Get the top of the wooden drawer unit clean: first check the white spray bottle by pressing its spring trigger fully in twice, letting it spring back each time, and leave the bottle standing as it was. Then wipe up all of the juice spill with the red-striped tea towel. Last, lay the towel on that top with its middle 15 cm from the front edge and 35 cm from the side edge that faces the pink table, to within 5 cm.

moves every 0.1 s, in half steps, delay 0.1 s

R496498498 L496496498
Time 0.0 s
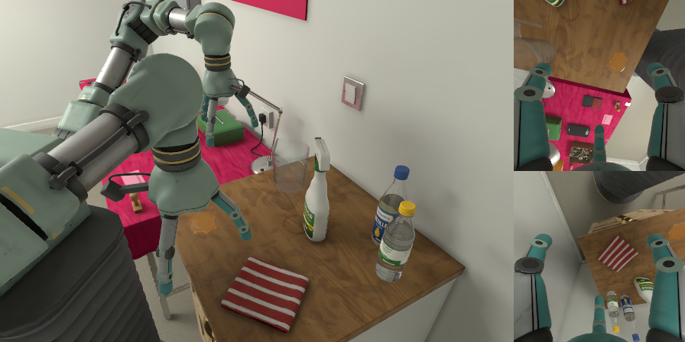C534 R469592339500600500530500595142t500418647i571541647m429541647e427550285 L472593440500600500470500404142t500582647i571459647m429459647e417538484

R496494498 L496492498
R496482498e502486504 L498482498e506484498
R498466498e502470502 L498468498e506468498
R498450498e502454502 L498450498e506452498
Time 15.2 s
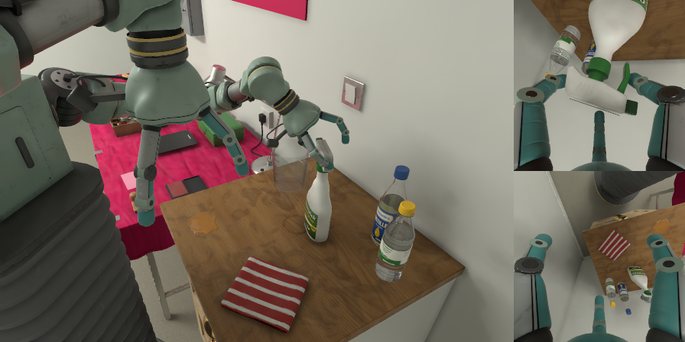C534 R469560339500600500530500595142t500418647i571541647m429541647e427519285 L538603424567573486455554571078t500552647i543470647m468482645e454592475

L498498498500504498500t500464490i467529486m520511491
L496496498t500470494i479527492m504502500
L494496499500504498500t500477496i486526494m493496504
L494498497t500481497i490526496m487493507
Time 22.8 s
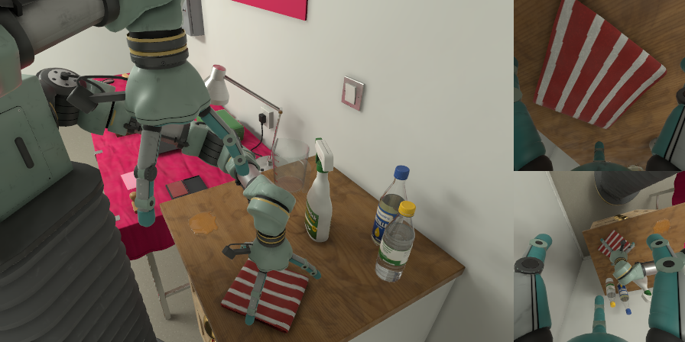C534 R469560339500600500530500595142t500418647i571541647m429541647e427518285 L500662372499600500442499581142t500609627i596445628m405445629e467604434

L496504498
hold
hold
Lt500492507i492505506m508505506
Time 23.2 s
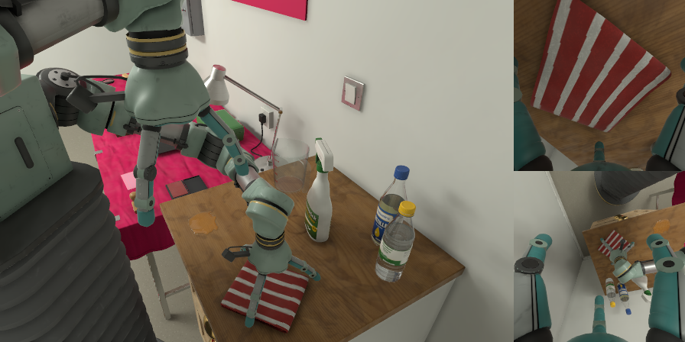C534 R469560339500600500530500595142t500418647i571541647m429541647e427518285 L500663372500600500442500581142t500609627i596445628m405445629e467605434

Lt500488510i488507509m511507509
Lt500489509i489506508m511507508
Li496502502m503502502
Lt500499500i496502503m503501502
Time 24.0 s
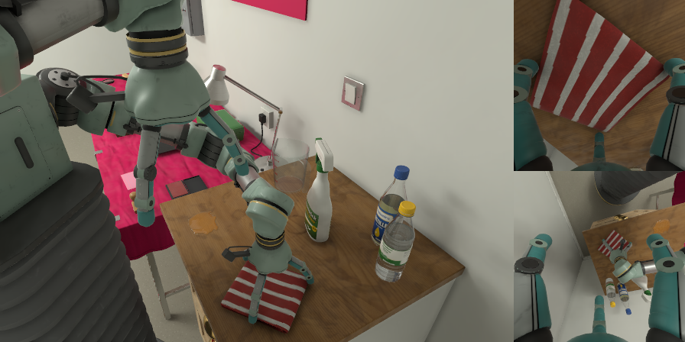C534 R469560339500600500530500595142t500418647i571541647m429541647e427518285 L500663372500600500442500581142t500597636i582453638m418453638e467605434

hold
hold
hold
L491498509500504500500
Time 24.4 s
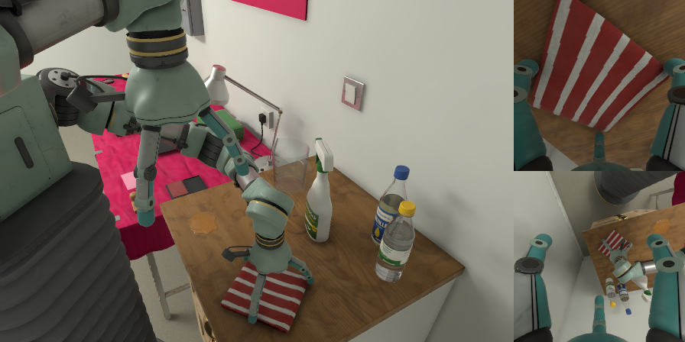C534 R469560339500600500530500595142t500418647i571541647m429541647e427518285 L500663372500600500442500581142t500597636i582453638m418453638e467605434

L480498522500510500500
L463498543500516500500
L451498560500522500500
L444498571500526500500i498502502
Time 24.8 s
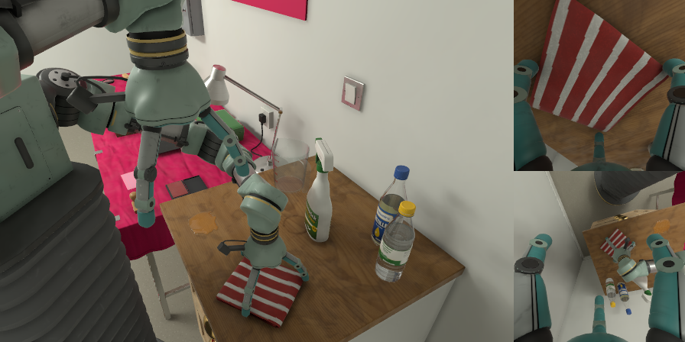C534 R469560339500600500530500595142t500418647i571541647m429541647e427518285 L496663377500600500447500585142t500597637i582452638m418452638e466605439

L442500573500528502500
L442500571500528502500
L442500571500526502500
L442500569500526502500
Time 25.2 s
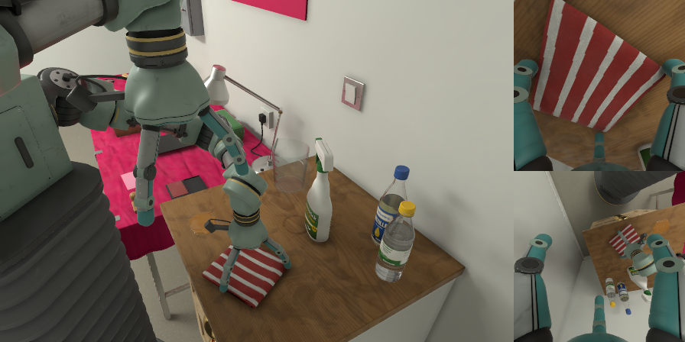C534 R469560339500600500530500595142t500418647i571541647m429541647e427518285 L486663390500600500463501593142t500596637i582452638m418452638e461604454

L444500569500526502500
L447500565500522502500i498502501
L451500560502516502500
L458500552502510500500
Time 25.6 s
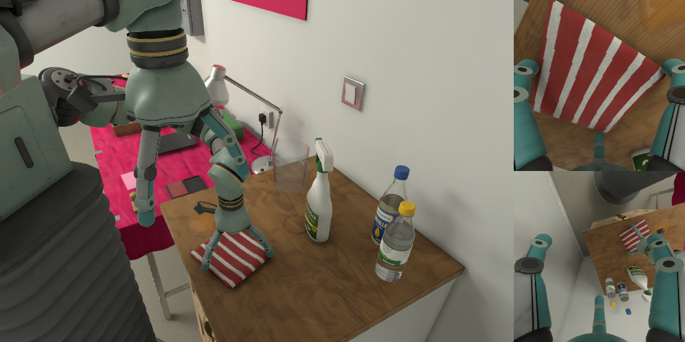C534 R469560339500600500530500595142t500418647i571541647m429541647e427518285 L477663403500600499478501597142t500596637i581452638m417452638e454602468

L462500545502506500500
L467500541
L467500539500502502500
L469500539
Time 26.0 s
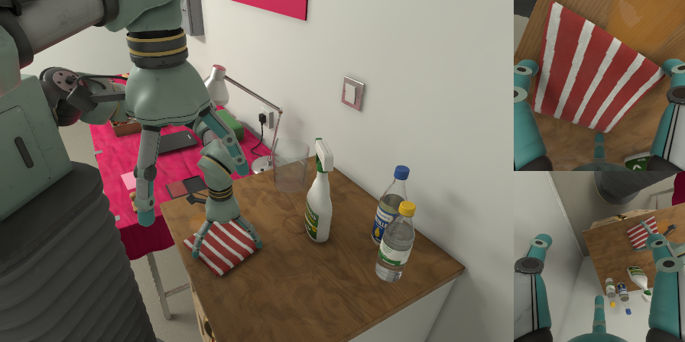C534 R469560339500600500530500595142t500418647i571541647m429541647e427518285 L470663411500600500482500598142t500596637i582452638m417452637e448600477

L469500539
L469500539
L469500539
L469500539
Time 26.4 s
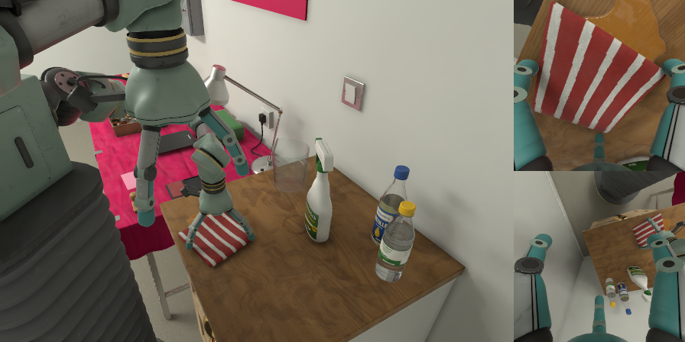C534 R469560339500600500530500595142t500418647i571541647m429541647e427518285 L465663419500600499482501598142t500596637i582453638m417452637e442597484

L471498539
L471500539
L469500539
L469500537
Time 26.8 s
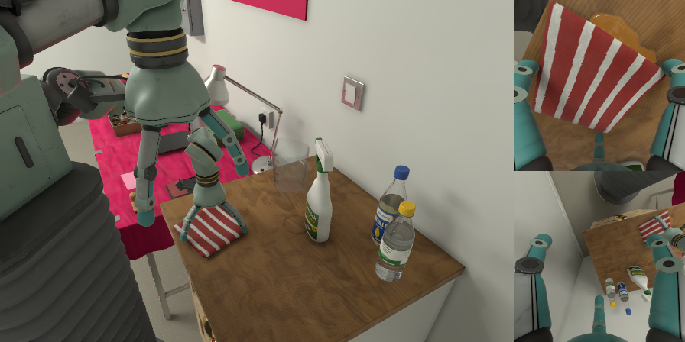C534 R469560339500600500530500595142t500418647i571541647m429541647e427518285 L460663426500600499482501598142t500596637i581453638m417451637e437593491

L469498537
L471498537
L473500536
L478500528
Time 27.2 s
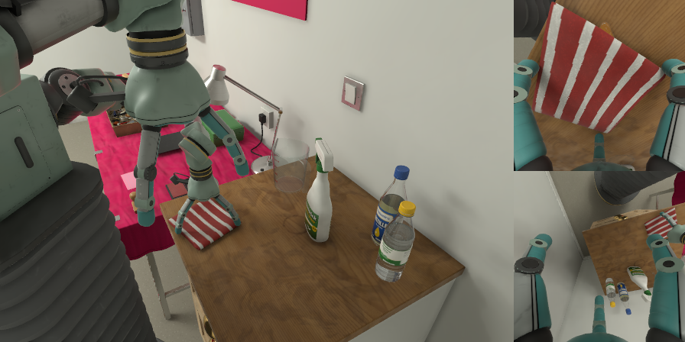C534 R469560339500600500530500595142t500418647i571541647m429541647e427519285 L455663433500600499482501598142t500596637i581453638m417452637e431587496

L483500517
L491500509
hold
hold
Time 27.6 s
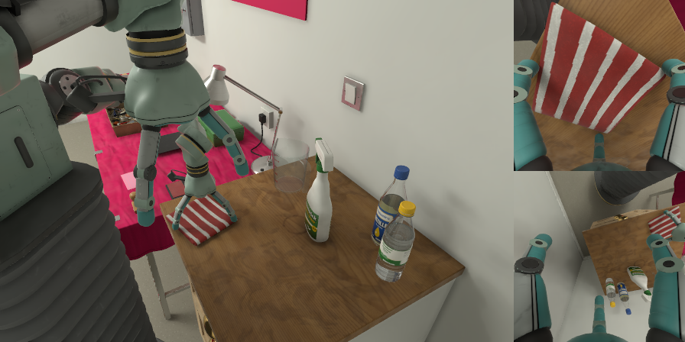C534 R469560339500600500530500595142t500418647i571541647m429541647e427519285 L453663436500600499482501598142t500596637i581453638m416451637e428584499

hold
L503498494
L511498483
L526500470502498500500
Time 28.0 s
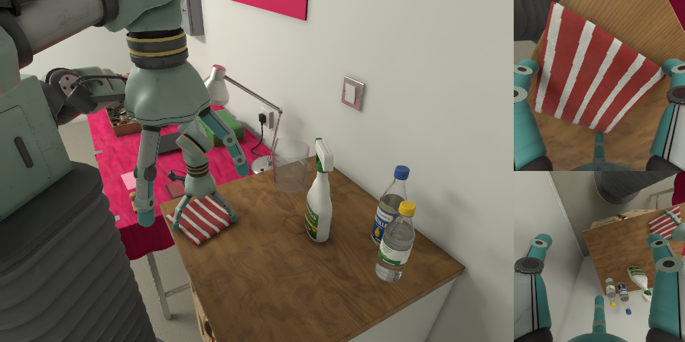C534 R469560339500600500530500595142t500418647i571541647m429541647e427519285 L453663436500600499482501598142t500596637i582453638m417452637e428584499

L537500457m502501501
L544500448t500498502
L547500444m500500501
L553500439m499500500
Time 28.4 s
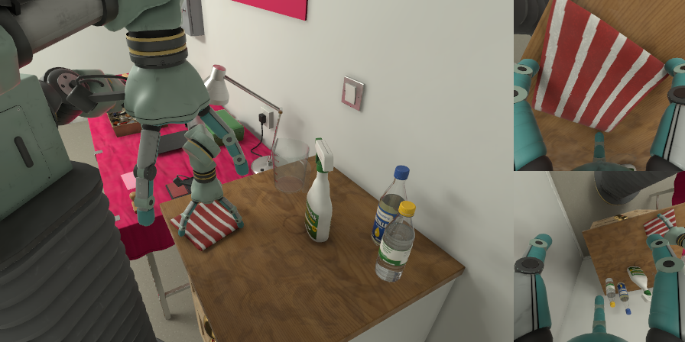C534 R469560339500600500530500595142t500418647i571541647m429541647e427519285 L459663429499600500481500598142t500599636i582454638m418453638e433590494

L555498437i499500500m502501501e559534439
L559498433
L560498431
L560498429
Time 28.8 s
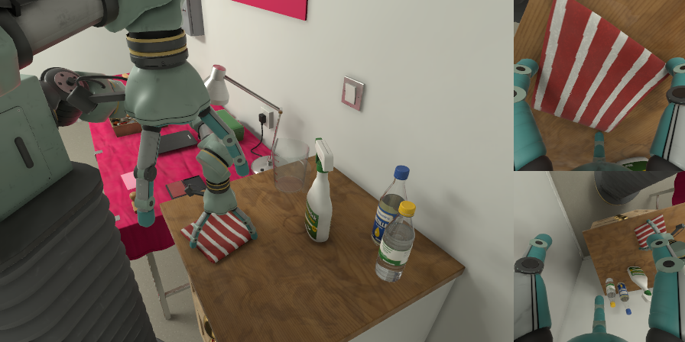C534 R469560339500600500530500595142t500418647i571541647m429541647e427519285 L469663418499600501481499598142t500599636i582453638m419453639e443597484

L560498429
L562498429
L560498429
L558498431m501501501
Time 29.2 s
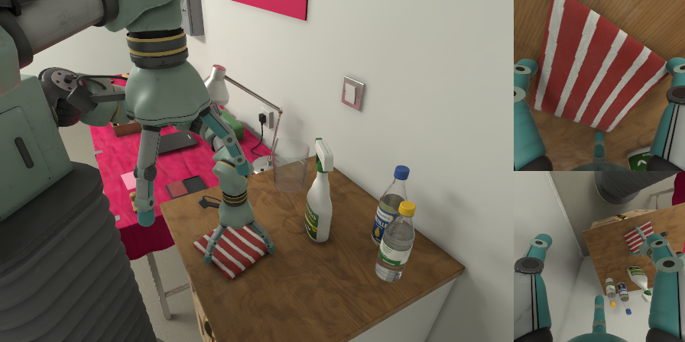C534 R469560339500600500530500595142t500418647i571541647m429541647e427519285 L481663405499600501481499598142t500599636i582453637m420453639e453601471

L555498435t500495503i499501502
L544498448
L529498463
L512498481
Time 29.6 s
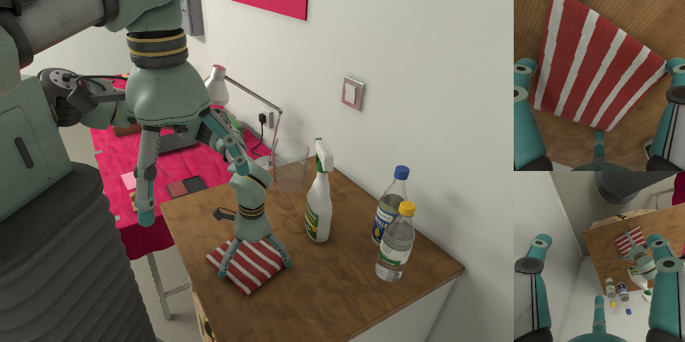C534 R469560339500600500530500595142t500418647i571541647m429541647e427518285 L490663394499600501481499598142t500599636i583453638m420453639e460602458

hold
hold
hold
hold
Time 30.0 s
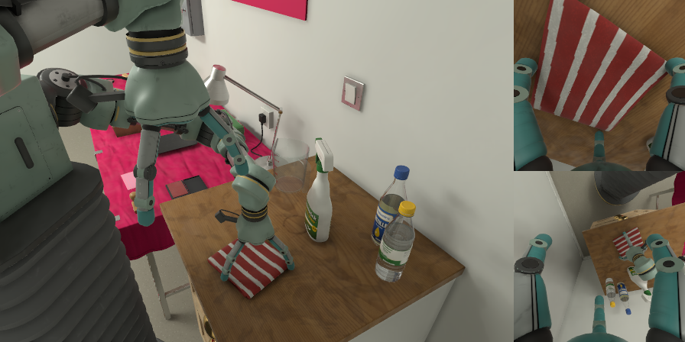C534 R469560339500600500530500595142t500418647i571541647m429541647e427518285 L491663393499600501481499598142t500599636i584453638m420454639e461602456

Lt500497502i498501501
Lt500499500i499500500
Lt500501499i501500499m499500499
Lt500502498i502499498m498499498
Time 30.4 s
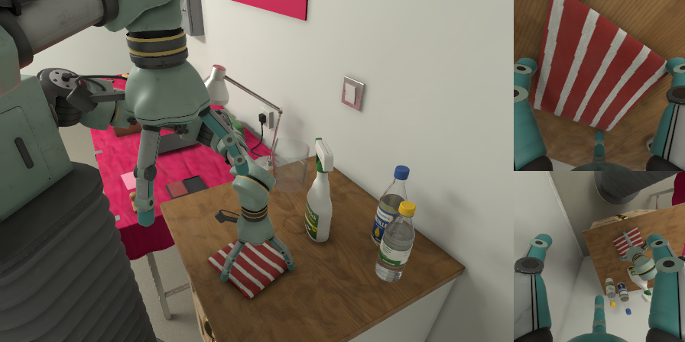C534 R469560339500600500530500595142t500418647i571541647m429541647e427518285 L491663393499600501481499598142t500599635i584453638m420454640e461602456

Lt500503497i503498497m496498497
Lt500504497i504497497m495497497
Lt500506495i508495494m491494494
Lt500504497m492495495
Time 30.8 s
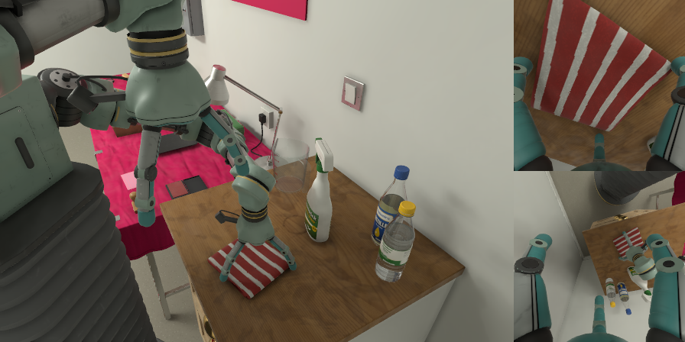C534 R469560339500600500530500595142t500418647i571541647m429541647e427518285 L491663393500600500481500598142t500603632i587451635m417452637e461602456

Li504497497m494497496
hold
L498494498t500501498i502498498m497498497
L498484498t500501499
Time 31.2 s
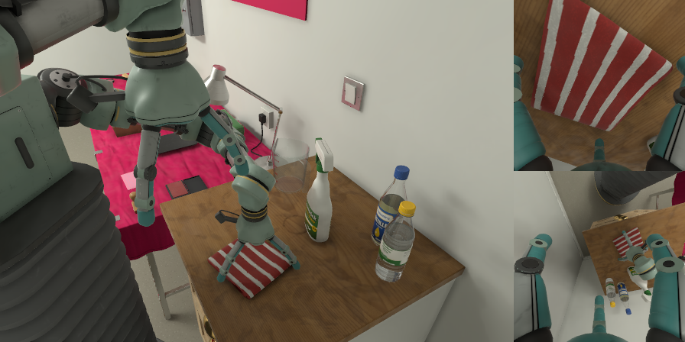C534 R469560339500600500530500595142t500418647i571541647m429541647e427518285 L491663393500600500481500598142t500607629i593447631m408447632e461602456

L498466498t500502498i503498498m497498497
L498440500
L498414500
L498392498
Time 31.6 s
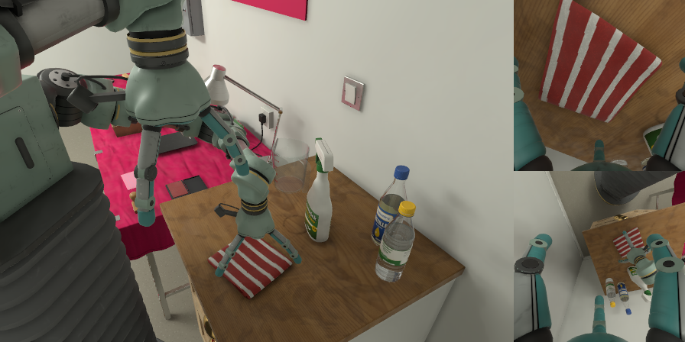C534 R469560339500600500530500595142t500418647i571541647m429541647e427518285 L492656393500600500481500598142t500609627i596445629m407446630e462600457

L498382498
L496390498
L496404498
L496430498
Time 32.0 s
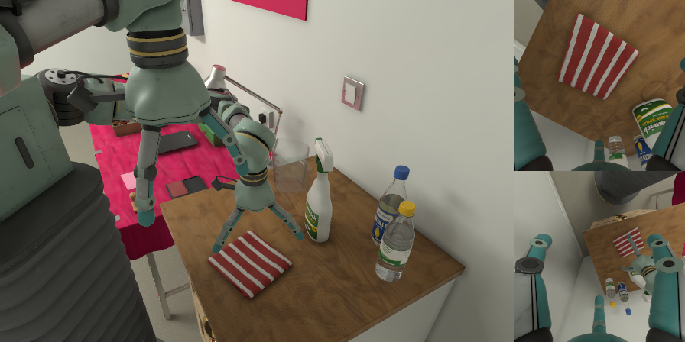C534 R469560339500600500530500595142t500418647i571541647m429541647e427518285 L492636393500600500481500598142t500609627i596445629m407446630e466588458

L498452498
L498476498
hold
hold
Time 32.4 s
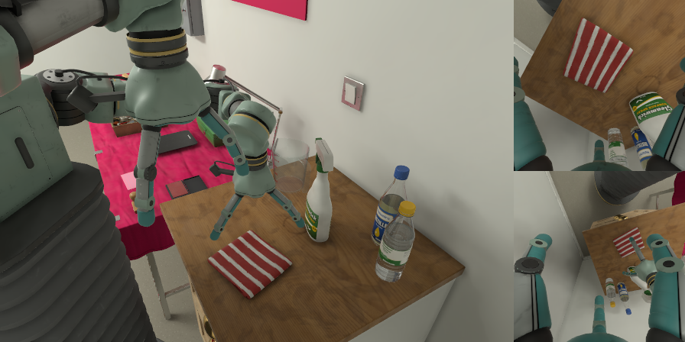C534 R469560339500600500530500595142t500418647i571541647m429541647e427518285 L492628393500600500481500598142t500609627i596445629m407446630e468582458

hold
hold
hold
hold
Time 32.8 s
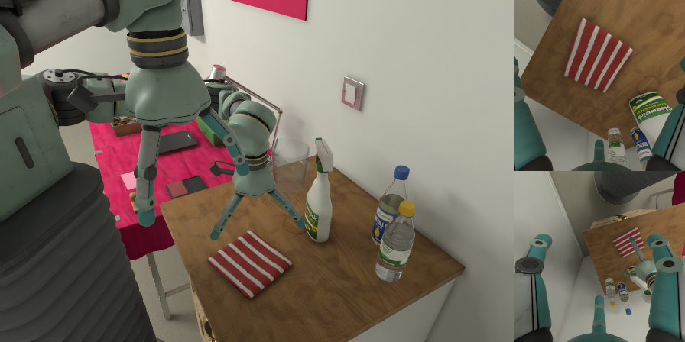C534 R469560339500600500530500595142t500418647i571541647m429541647e427518285 L492628393500600500481500598142t500609627i596445629m407446630e468582458

hold
hold
hold
hold
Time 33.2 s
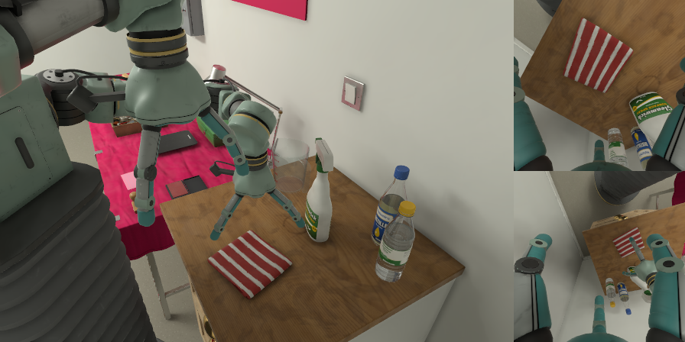C534 R469560339500600500530500595142t500418647i571541647m429541647e427518285 L492628393500600500481500598142t500609627i596445629m407446630e468582458

hold
hold
hold
hold
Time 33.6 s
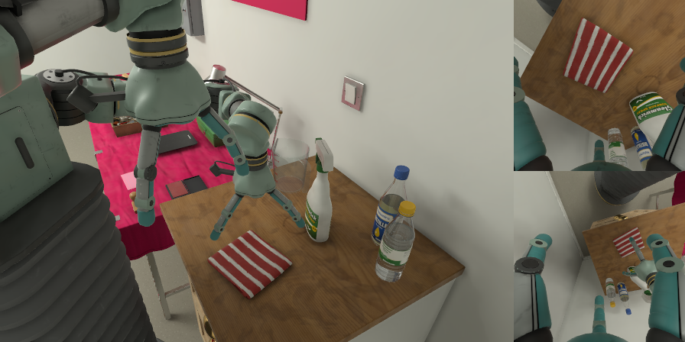C534 R469560339500600500530500595142t500418647i571541647m429541647e427518285 L492628393500600500481500598142t500609627i596445629m407446630e468582457

hold
hold
hold
hold
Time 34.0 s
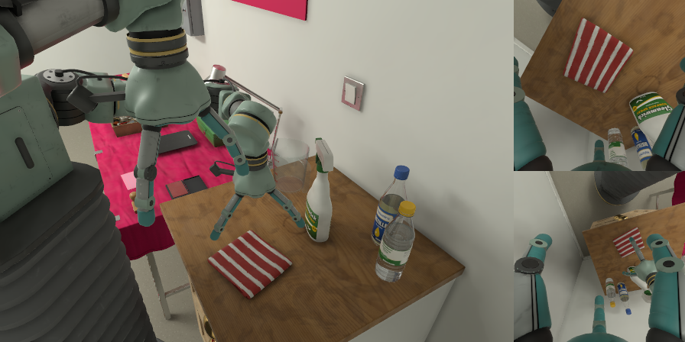C534 R469560339500600500530500595142t500418647i571541647m429541647e427518285 L492628393500600500481500598142t500609627i596445629m407446630e468582457

done
